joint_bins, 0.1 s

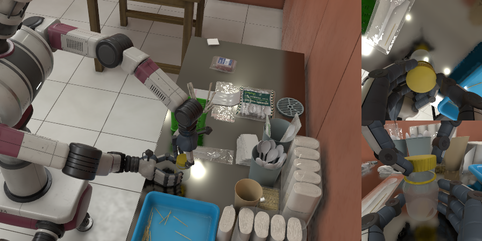R joints 88 -1 40 84 -9 81 50, 667 23 37, 98 17 -10, 17 -99 0, 50, tips 0 -35 144, 23 34 146, 0 33 147, -23 31 147. L joints 112 -14 19 40 -16 -66 146, 687 27 103, 0 0 -100, 51 -86 0, 44, tips 0 31 144, 23 -16 146, 0 -30 146, -23 -22 146. Torso joints 185. Camera 802 -919 1272, -10 69 -72, 98 19 5

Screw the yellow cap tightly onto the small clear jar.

128 128 128 129 128 129 128 70 128 128 128 128 128 128 128 128 128 128 128 128 128 128 130 129 126 128 115 58 128 128 128 128 128 128 128 128 128 128 128 128 128
